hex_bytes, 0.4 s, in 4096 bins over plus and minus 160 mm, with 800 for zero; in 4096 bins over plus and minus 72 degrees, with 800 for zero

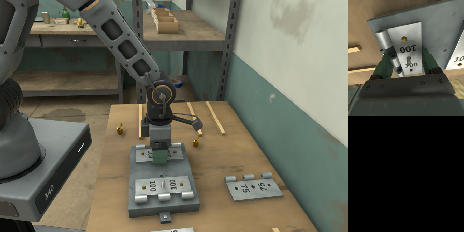R -28 424 510, -1 100 -1, 13 -1 -99, 68. Base. Camera 1319, 2 52 85, 100 -3 0

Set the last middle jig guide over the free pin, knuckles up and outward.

8067F9819800800800261800800800
